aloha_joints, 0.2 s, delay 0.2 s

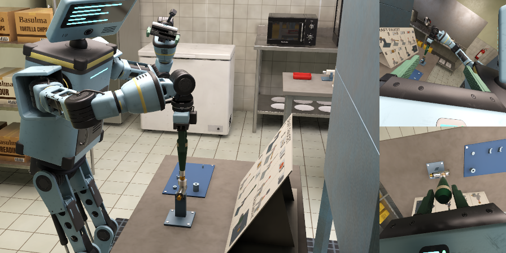R joints 107 46 -80 74 -90 103 -159, 550 -353 253, 1 0 -100, -14 99 0, 44. L joints 68 48 -3 126 -64 67 12, 337 168 506, 21 -97 -12, -94 -23 25, 110. Torso joints 499. Base. Camera 875 -1691 823, -21 92 -35, 98 22 1
[1.186, 0.837, -0.061, 2.207, -1.110, 1.176, 0.205, 1.00, 1.871, 0.800, -1.402, 1.296, -1.579, 1.802, -2.783, 0.40, 0.499, 0.000, 0.000, 0.000]

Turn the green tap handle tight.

[1.186, 0.837, -0.061, 2.207, -1.110, 1.176, 0.205, 1.00, 1.869, 0.800, -1.400, 1.297, -1.579, 1.802, -2.873, 0.40, 0.499, 0.000, 0.000, 0.000]
